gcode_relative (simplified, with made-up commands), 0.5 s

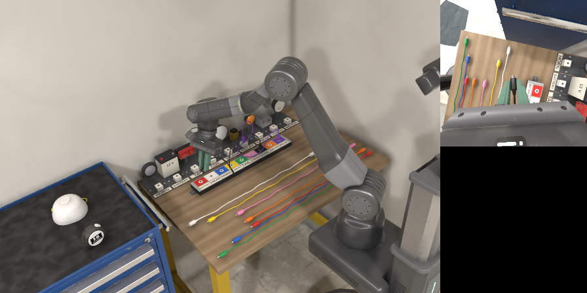R 568 263 187, -8 29 -95, 95 30 1, 13. Base. Camera -547 872 1205, 68 -42 -59, -58 -81 -9

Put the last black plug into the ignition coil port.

G91 G1 X-1.8 Y-97.9 Z17.6 A-16.6 B-5.1 C13.1 S0.0
